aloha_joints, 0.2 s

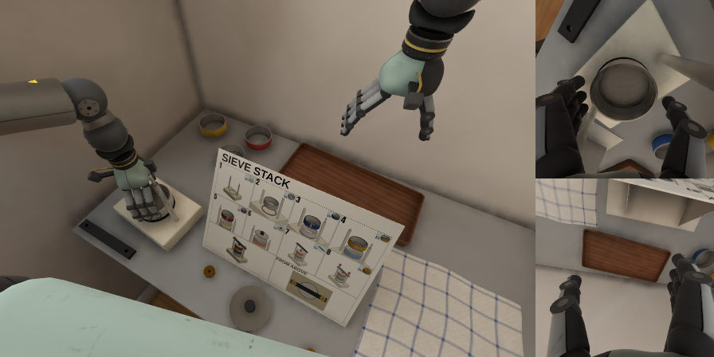R joints 135 17 -125 94 -69 41 71, 548 -114 361, 0 0 -100, 0 100 0, 126, tips 0 -75 145, 23 74 147, 0 74 147, -23 74 147. L joints 108 75 -125 112 -71 -2 -29, 425 429 105, 1 -1 -100, 90 43 0, 112, tips 0 66 145, 23 -64 147, 0 -64 147, -23 -64 147. Torso joints 752. Base. Camera 128 20 691, 59 14 -80, 24 -97 0
[1.881, 1.303, -2.176, 1.952, -1.246, -0.039, -0.512, 0.89, 0.000, 0.066, 0.145, 0.023, -0.064, 0.147, 0.000, -0.064, 0.147, -0.023, -0.064, 0.147, 2.348, 0.304, -2.178, 1.636, -1.197, 0.709, 1.237, 1.00, 0.000, -0.075, 0.145, 0.023, 0.074, 0.147, 0.000, 0.074, 0.147, -0.023, 0.074, 0.147, 0.752, 0.000, 0.000, 0.000]

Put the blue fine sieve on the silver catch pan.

[1.966, 1.300, -2.104, 1.942, -1.384, 0.041, -0.510, 0.89, 0.000, 0.066, 0.145, 0.023, -0.065, 0.147, 0.000, -0.064, 0.147, -0.023, -0.064, 0.147, 2.347, 0.304, -2.179, 1.635, -1.196, 0.709, 1.236, 1.00, 0.000, -0.075, 0.145, 0.023, 0.074, 0.147, 0.000, 0.074, 0.147, -0.023, 0.074, 0.147, 0.752, 0.000, 0.000, 0.000]
